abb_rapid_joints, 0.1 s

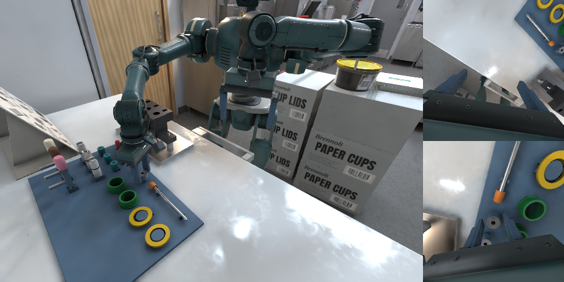R joints 86 15 -99 44 -86 81 -66, 622 -168 42, 0 -2 -100, 100 8 -1, 42. L joints 108 25 -96 80 -74 94 -125, 515 110 234, 0 0 -100, 0 -100 0, 110. Torso joints 411. Base. Camera 1010 191 498, -78 -27 -56, -34 94 2
T_ROB_R: MoveAbsJ [85.8,14.8,-99.4,43.6,-85.9,80.5,-65.8], vmax, fine, tool0;
T_ROB_R: g_MoveTo 42.3;
T_ROB_L: MoveAbsJ [108.0,25.1,-96.2,79.9,-74.2,94.4,-125.5], vmax, fine, tool0;
T_ROB_L: g_MoveTo 110.0;
Set_torso [411.3];
Set_base [0.0,0.0,0.0];

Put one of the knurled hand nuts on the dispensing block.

T_ROB_R: MoveAbsJ [85.3,14.6,-99.5,43.3,-86.1,80.0,-66.0], vmax, fine, tool0;
